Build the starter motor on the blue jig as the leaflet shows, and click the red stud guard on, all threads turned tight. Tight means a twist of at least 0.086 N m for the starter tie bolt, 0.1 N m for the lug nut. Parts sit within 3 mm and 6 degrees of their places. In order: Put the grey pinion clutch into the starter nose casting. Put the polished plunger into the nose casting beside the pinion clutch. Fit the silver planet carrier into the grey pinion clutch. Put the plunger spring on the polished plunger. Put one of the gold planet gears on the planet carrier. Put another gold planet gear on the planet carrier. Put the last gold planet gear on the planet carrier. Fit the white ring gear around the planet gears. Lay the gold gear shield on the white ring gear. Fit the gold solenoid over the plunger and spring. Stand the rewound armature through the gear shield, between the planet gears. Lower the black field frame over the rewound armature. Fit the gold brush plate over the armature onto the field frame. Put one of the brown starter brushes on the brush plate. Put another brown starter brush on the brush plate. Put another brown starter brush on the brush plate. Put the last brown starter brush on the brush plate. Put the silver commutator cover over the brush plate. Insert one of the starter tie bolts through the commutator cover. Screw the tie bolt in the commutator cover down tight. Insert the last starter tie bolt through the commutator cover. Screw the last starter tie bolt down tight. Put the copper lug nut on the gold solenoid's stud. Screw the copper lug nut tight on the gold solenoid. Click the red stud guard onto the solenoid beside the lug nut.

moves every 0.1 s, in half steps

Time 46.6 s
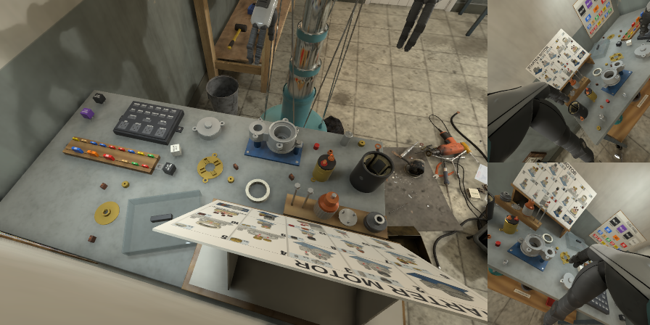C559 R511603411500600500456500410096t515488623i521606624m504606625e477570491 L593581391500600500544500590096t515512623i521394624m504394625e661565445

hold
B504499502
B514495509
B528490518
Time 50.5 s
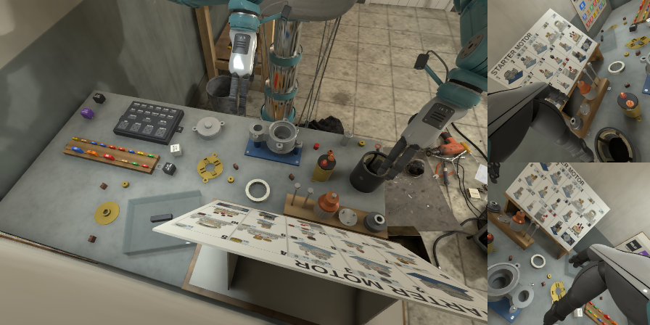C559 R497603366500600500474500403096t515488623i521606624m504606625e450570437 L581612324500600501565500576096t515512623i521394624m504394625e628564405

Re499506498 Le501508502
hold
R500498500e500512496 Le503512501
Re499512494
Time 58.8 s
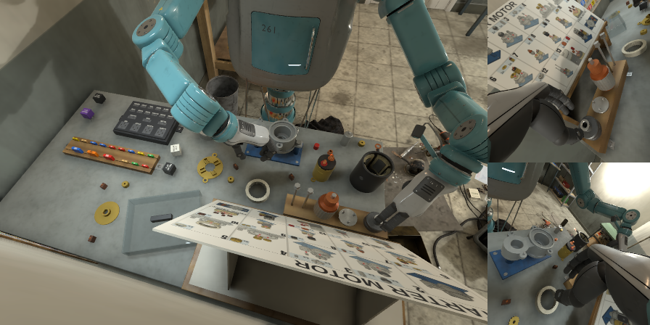C559 R501627334500600501599500513035t515522624i521572625m504572625e447583390 L579633298499600499572502570040t515481624i524426625m506426625e623610375

R499528480498454501500
R499522489498464501500
R500516496500476500500
R499510498498488501500
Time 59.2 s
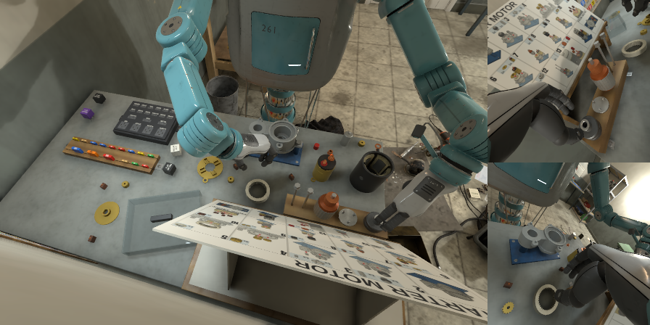C559 R502631331501600501592499539035t515522624i521572625m504572625e462580385 L579633298499600499572502570040t515481624i524426625m506426625e623610375

hold
hold
hold
hold
L500508500
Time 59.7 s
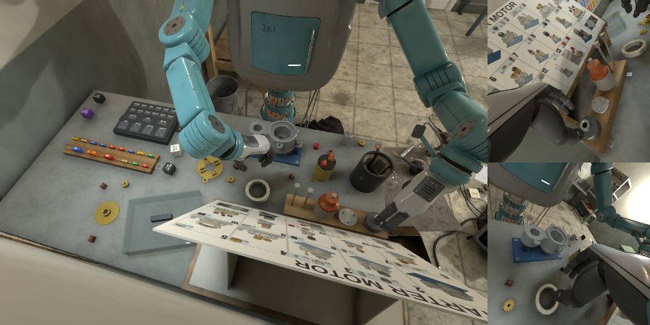C559 R502632331500600500591500540035t515522624i521572625m504572625e463580385 L579633298499600499572502570040t515481624i524426625m506426625e623610375

L500518500500502500500
L498528501
L498534501t500497500i500502500m500502500
L500538500t500495500i500504500m500505500
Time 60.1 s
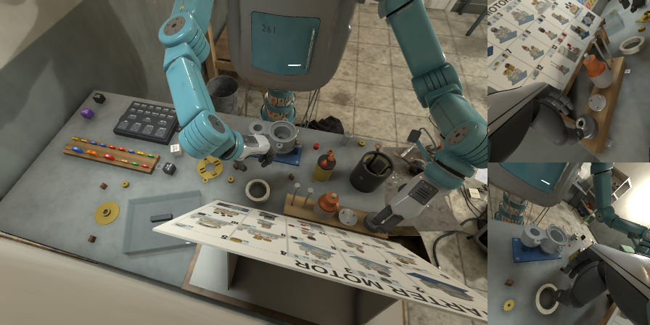C559 R502632331500600500591500540035t515522624i521572625m504572625e463580385 L579638298499600499572502569039t515480624i524426625m506426625e623611377

L500536500i500504500
L500528500t500496500i500501500m500501500
L501520502t501486497i499506499m500505498
L500510500t500498500i500501500m500501500
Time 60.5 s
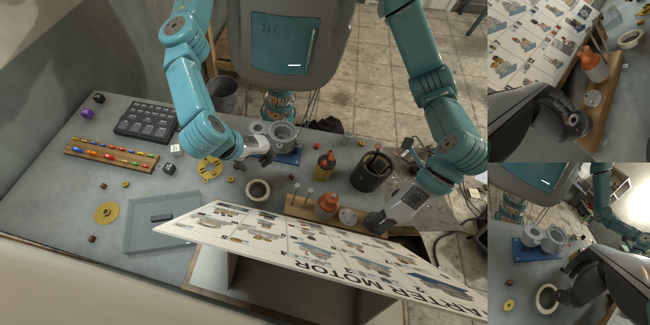C559 R502632331500600500592500540035t515522624i521572625m504572625e463580385 L579644298499600499572502569027t516473624i523430625m506431625e622613378

Lt500492498i500505499m500506499
Lt499507501i501499501m500498501
L500500500t499507501
Lt499508502
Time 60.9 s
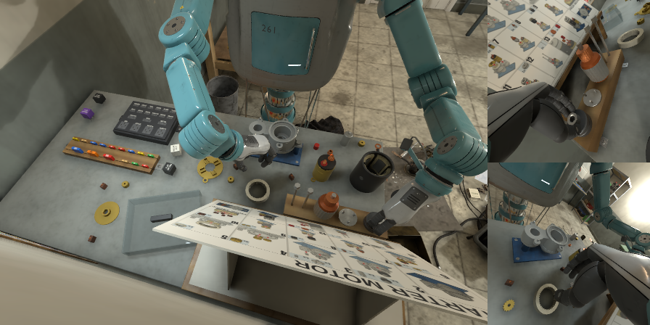C559 R502632331500600500592500540035t515522624i521572625m504572625e463580385 L579645298499600499572502569025t515472624i524432625m506433625e622614378

Lt500497501i500505500m500504501
Lt500494500i500506500m500504500
Lt500492499i500506500m500505500
Lt500493500i500506500m500505500
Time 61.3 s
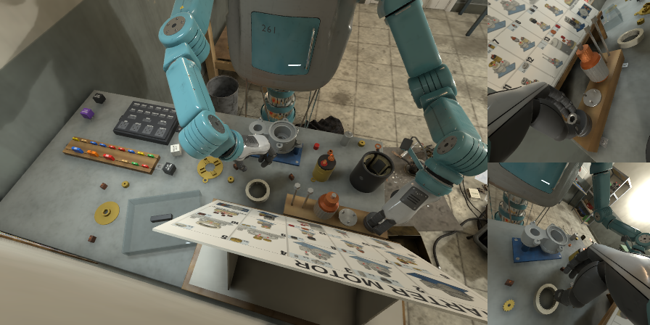C559 R502632331500600500592500540035t515522624i521572625m504572625e463580385 L579645298499600499572502569020t515471625i524437626m506435625e622614378

Lt500495500i500506500m500505500
Lt500499500i500502500m500501500
Lt501490497i499505498m500504498
Lt502480493i498509496m500508496
Lt503473489i497513494m499512494
Lt503475490i497513495
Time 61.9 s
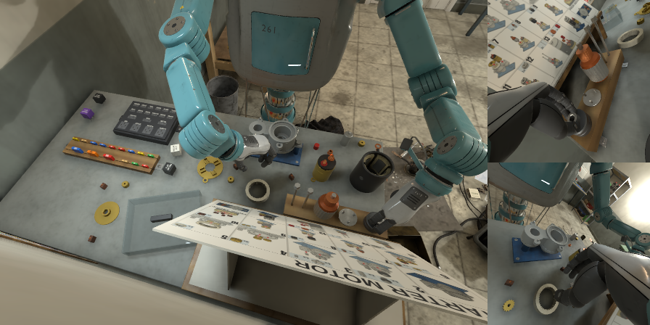C559 R502632331500600500592500540035t515522624i521572625m504572625e463580385 L579645298499600499572502569014t515468624i524439625m506438625e622614378

Lt503474490i497514495m499513495
hold
L499490498t502475490
L500476500
L500456500498500501500
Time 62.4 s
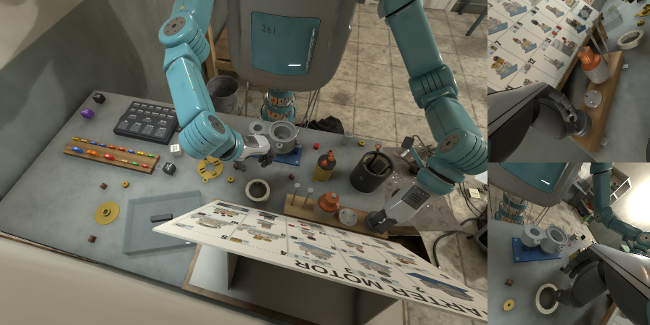C559 R502632331500600500592500540035t515522624i521572625m504572625e463580385 L579642298499600499572502569014t515468624i524440625m506438625e623613378

L500436500
L486418516500506500500
L461410547500516500500
L437416575500524500500
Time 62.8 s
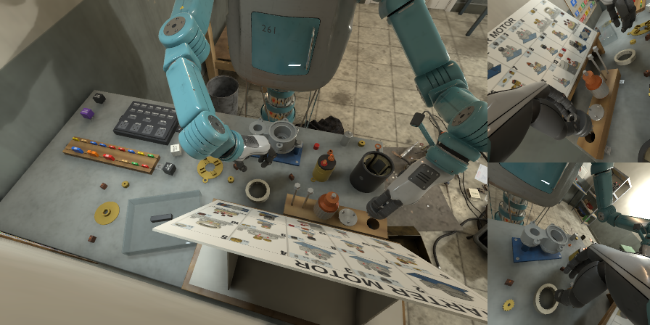C559 R502632331500600500592500540035t515522624i521572625m504572625e463580385 L574626304499600498577502564014t514468624i524440625m506438626e624609376

L424428590500526500500
L417442598503526501500
L415452602503528501500
L413460602500528500500
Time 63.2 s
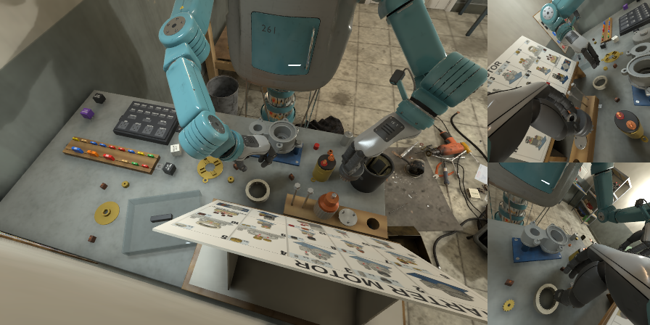C559 R502632331500600500592500540035t515522624i521572625m504572625e463580385 L557615324499600498588502548014t514468624i524440625m506438626e622609374

L411466603500528500500
L412476605503526501500
L410486606503526501500
L411502603501528502500e439524490
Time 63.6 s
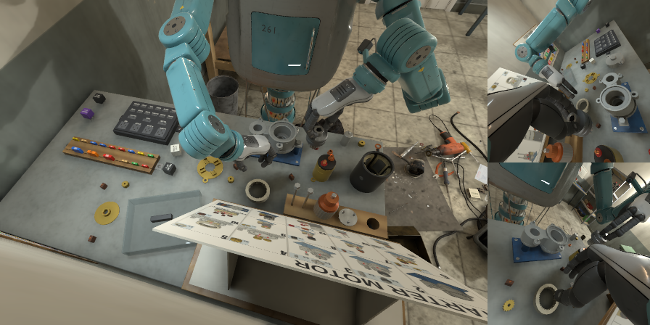C559 R502632331500600500592500540035t515522624i521572625m504572625e463580385 L542611343499600499594502533014t514468624i524440625m506438626e614611371

L413522602500528500500
L425546587502524499500
L446564566503522501500
L468568539501518502500
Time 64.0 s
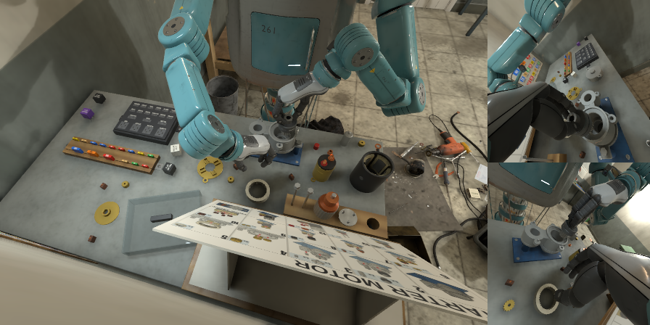C559 R501632331500600500592500540035t515522624i521572625m504572625e462581385 L525622362499600500599501514014t514468624i524440625m506438626e604618373

L485558519500514500500
L496536504500508500500
L500516500
hold
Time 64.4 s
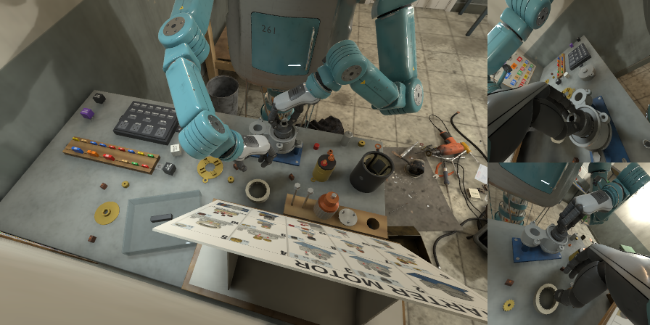C559 R502632331500600500592500540035t515522624i521572625m504572625e462581385 L524629363499600499600501509014t514468624i524440625m506438626e606622377

hold
L500496500
hold
Lm500513493
L499498503
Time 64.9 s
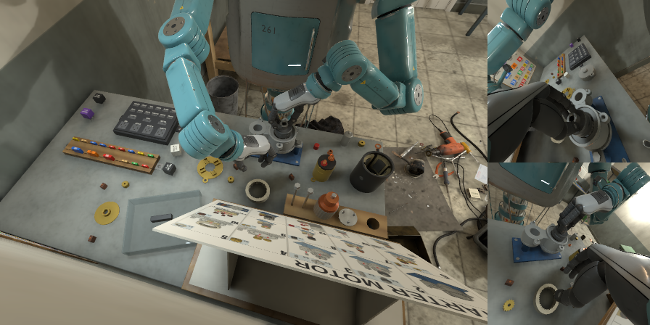C559 R501632331500600500592500540035t515522624i521572625m504572625e462581385 L524629363499600500600501509014t514468624i524440625m506438626e606622378

L499498503497500504500
L500500504
L501502502
L501504502
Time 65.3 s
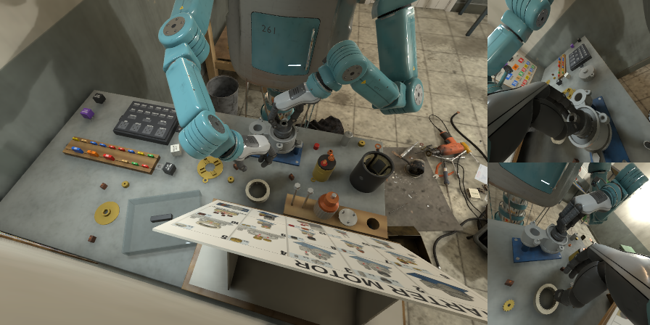C559 R502632331500600500592500540035t515522624i521572625m504572625e462581385 L524629364497600498600503509014t514468624i524440625m506438625e607622379

L500504500
L500502500
L500502500
L500504500
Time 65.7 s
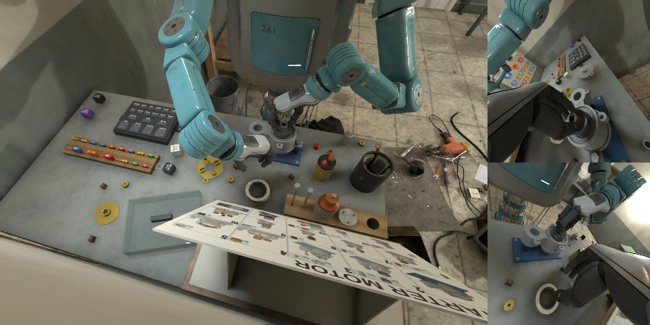C559 R502632331500600500592500540035t515522624i521572625m504572625e462581385 L524631364497600498600503509014t514468624i524440625m506438625e607623379

L500506500
L500508500
L500508500
L500510500
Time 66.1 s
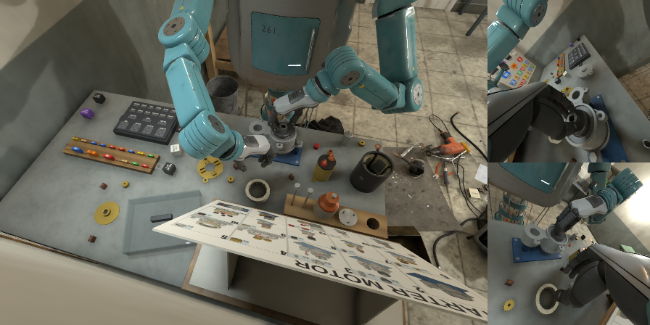C559 R502632331500600500592500540035t515522624i521572625m504572625e462581385 L524632364497600498600503509014t514468624i524440625m506438625e608623380

L501510502
L501510502
L500508500
L500508500t504475490i497514495
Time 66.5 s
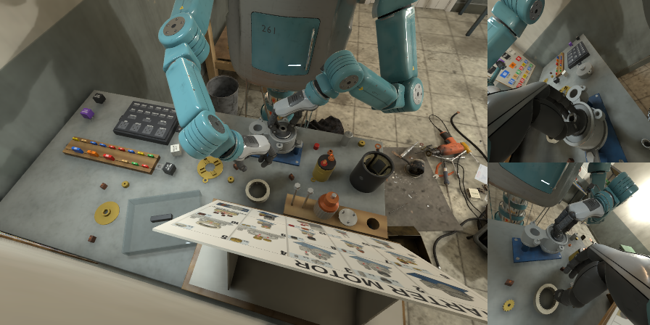C559 R502632331500600500592500540035t515522624i521572625m504572625e462581385 L524635364497600498600503509014t514468624i524440625m506438625e609624381

L500510500
L500510500
L500508500
L500506500
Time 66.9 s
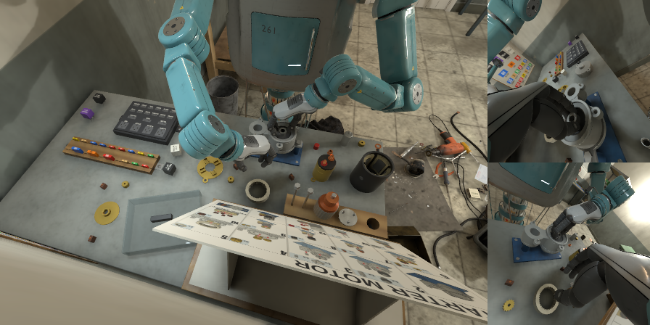C559 R502632331500600500592500540035t515522624i521572625m504572625e462581385 L524637364497600498600503509014t515468624i524440626m506438625e609625383

L500506500
hold
L500502500
L500504500
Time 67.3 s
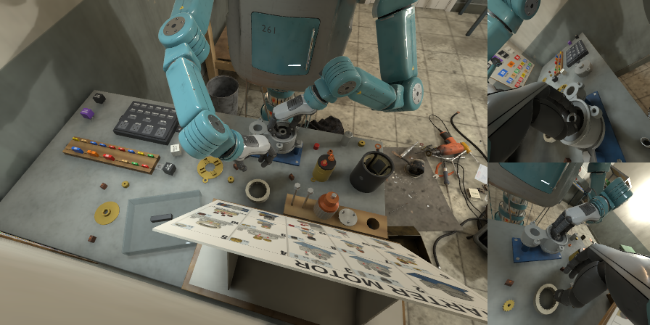C559 R502632331500600500592500540035t515522624i521572625m504572625e462581385 L524639364497600498600503509014t515468624i524440625m506439625e610625383

hold
L500496500
hold
hold
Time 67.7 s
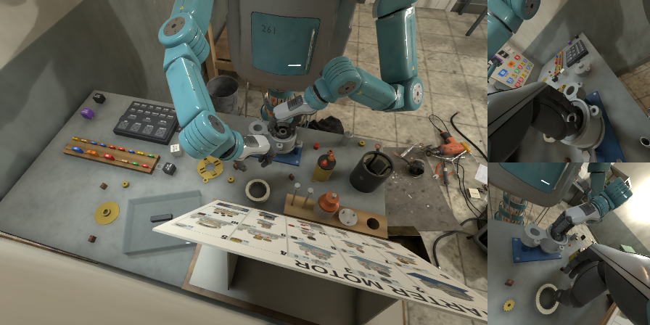C559 R501632331500600500592500540035t515522624i521572625m504572625e462581385 L524639364497600498600503509014t515468624i524440625m506439624e610625383

hold
hold
hold
L498500501t502485496i499508498m500507498
Lt500499500i500501500m500501500
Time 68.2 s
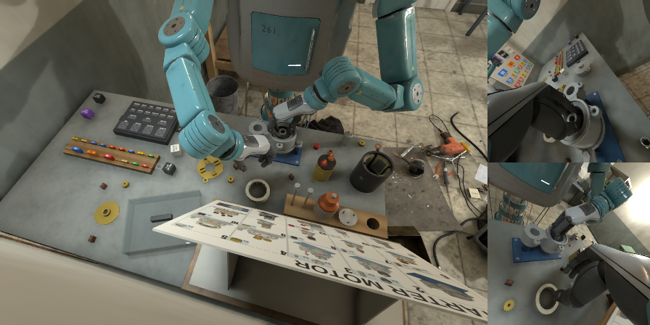C559 R502632331500600500592500540035t515522624i521572625m504572625e462581385 L524639364497600498600503509015t515469625i524440626m506439625e609625383

Lt500501500i500499500m500499500
Lt500501500i499498500m500498500
Lt500502500i499498500m500497500
Lt500503499i500497499m500496500
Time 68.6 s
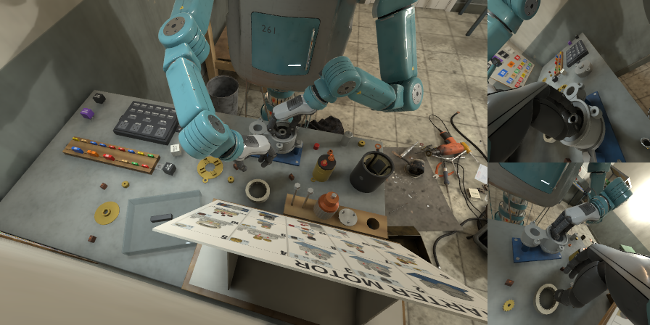C559 R502632331500600500592500540035t515522624i521572625m504572625e462581385 L524639364497600498600503509016t515470624i524438626m506439624e609625383

Lt500505499i500494499m500492500
Lt500506500i500493500m501491501
Lt500507501i500493500m501489502
Lt500508502i500493501m501489503
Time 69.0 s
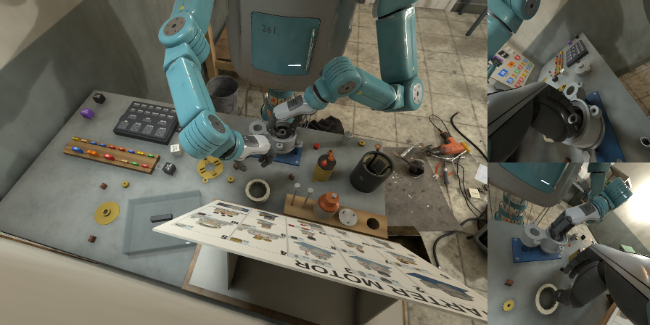C559 R502632331500600500592500540035t515522624i521572625m504572625e462581385 L524639364497600498600503509018t515469623i523436624m506436623e610625383

L498494501t500509502i501492501m501488503
L498482501t500510502m501488504
L511466504502506499500t500517502i501486502m501482503
L536456504501514497500t501518500i500488500
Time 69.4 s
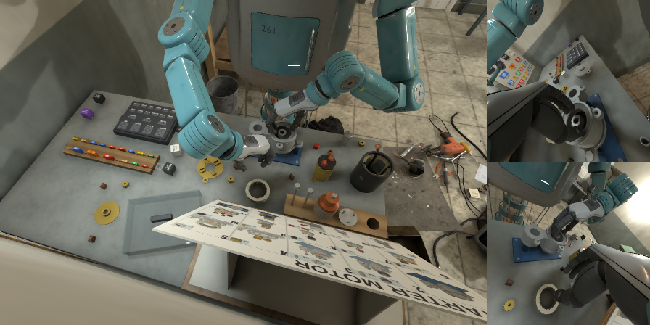C559 R501632331500600500592500540035t515522624i521572625m504572625e462581385 L526634364497600499600503506043t515481625i524425626m507421627e609624382

L568456506500522500500t500509500i500496500m499499499
L597468509500528500500t500500499i500501500m499505499
L615484514502530499500t500495500i500503500
L621496513502532499500i500502500e602464547
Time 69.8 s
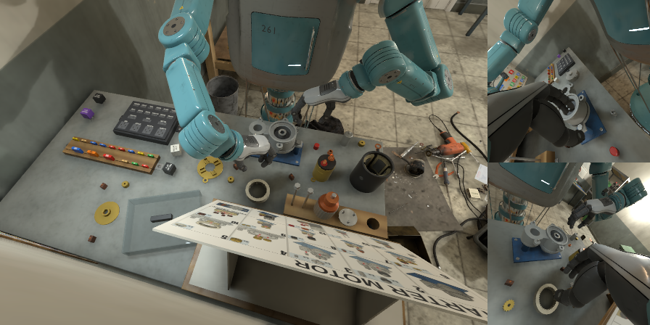C559 R502632331500600500592500540035t515522624i521572625m504572625e462581385 L546628366497600499599503487045t515484624i524424625m506424626e625617383

L621508513502532499500e597462559
L621518513501532497500m500501500e591458564
L614526512501530497500
L598532511501528497500
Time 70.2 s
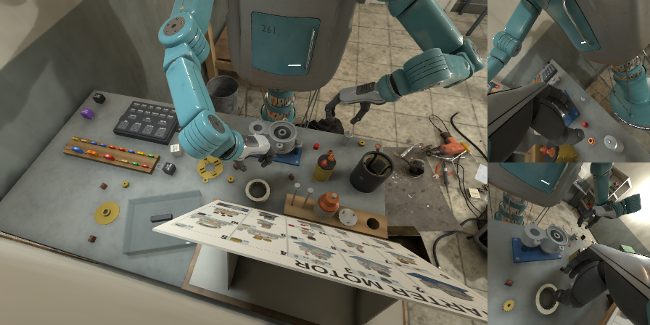C559 R502632331500600500592500540035t515522624i521572625m504572625e462581385 L570632369497600500594503466043t515482625i524424625m506424626e644609396

L575536507501522497500
L547538505501516497500
L523530502501510497500
L507516501
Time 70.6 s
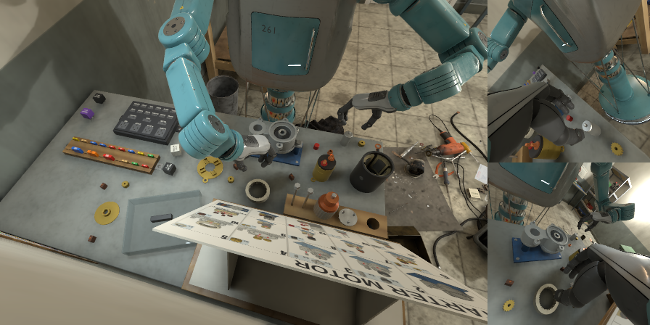C559 R502632331500600500592500540035t515522624i521572625m504572625e462581385 L578638369498600500590502456043t515482625i524424625m506425626e649605403

hold
L501500502500500500500
hold
hold
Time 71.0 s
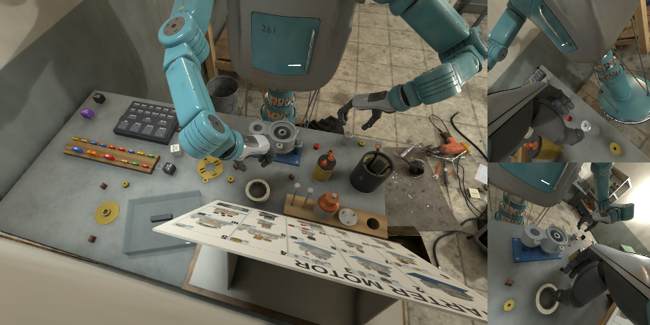C559 R502632331500600500592500540035t515522624i521572625m504572625e462581385 L579638370498600501590502456043t515482625i524424625m506425626e650605403

L500510500
L500522500
L500534500
L499542498t500497500i500503500m500503500
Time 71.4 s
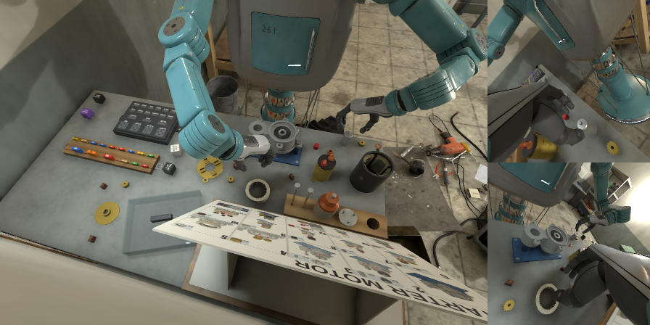C559 R502632331500600500592500540035t515522624i521572625m504572625e462581385 L579644370498600501590502456042t515482625i524424625m506425626e649606404

L497546499502500499500t500495500i500505500m500505500
L498544501t500499500i500501500m500501500
L500534500t500492499i500503500m500504499
L500524500t500498500m500501500
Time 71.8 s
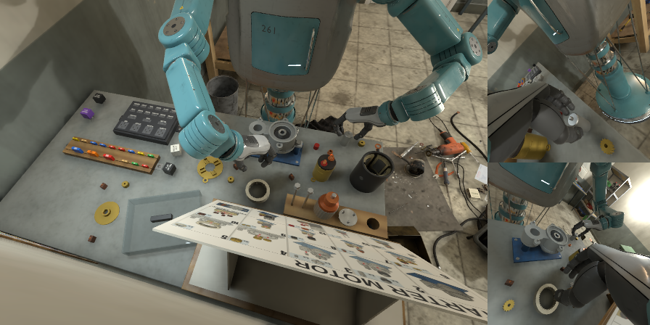C559 R502632331500600500592500540035t515522624i521572625m504572625e462581385 L578652370498600502590502456033t516477624i524428625m506429625e648610405

L500514500t500494499i500504500m500504499
Lt499501500i500501500m501500500
Lm500499500
Li500499500m500499500
Lt500501500
Lt500496500i500505500m500505500
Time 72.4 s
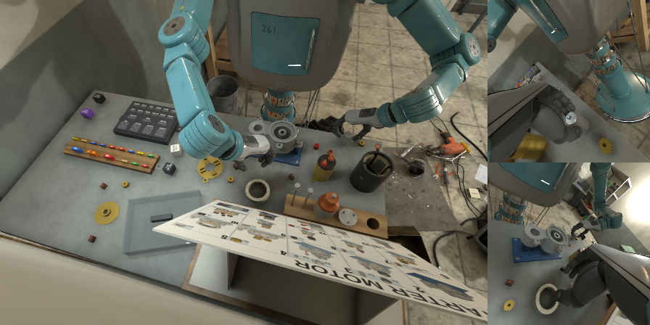C559 R502632331500600500592500540035t515522624i521572625m504572625e462581385 L578653370498600501590502456032t515476624i524430625m506430625e647610406

hold
Lt500496500i500505500m500505500
Lt500496500i500505500m500505500
Lt500501500i500505500m500505500
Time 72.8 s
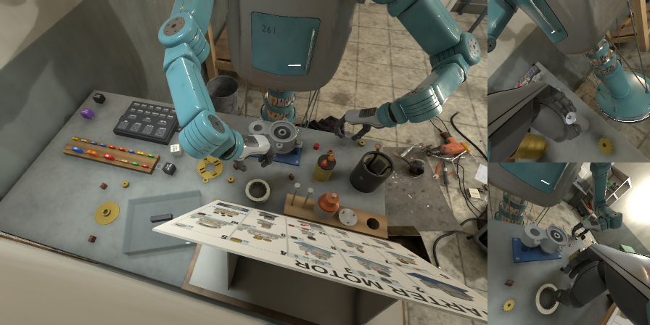C559 R502632331500600500592500540035t515522624i521572625m504572625e462581385 L578653370498600501590502456023t515473624i524435625m506435625e647610406

Li500503500m500505500
Lt500495499i499502499m500501499
Lt501486497i499504498m500502498
Lt502480494i499507497m499505497
